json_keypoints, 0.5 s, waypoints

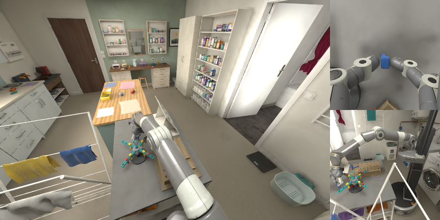R 685 524 931, 16 21 -96, 93 -36 8, 18, tips 0 -22 175, 30 104 173, 0 20 177, -30 97 175. Base. Camera 27 170 1738, 80 12 -58, 14 -99 0
{"arm": {"points": [665.3, 498.0, 1046.6, 667.2, 530.5, 929.5, 702.5, 516.9, 932.5], "thumb": [0.0, -21.6, 174.5], "index": [30.3, 103.6, 173.1], "middle": [0.0, 19.7, 177.5], "ring": [-30.3, 97.5, 174.8]}, "base": [0.0, 0.0, 0.000]}

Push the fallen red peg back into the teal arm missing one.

{"arm": {"points": [665.4, 498.1, 1046.8, 665.1, 531.5, 929.5, 704.8, 516.2, 932.8], "thumb": [0.0, -23.5, 175.5], "index": [30.3, 123.0, 158.6], "middle": [0.0, 21.6, 177.5], "ring": [-30.3, 121.2, 159.9]}}
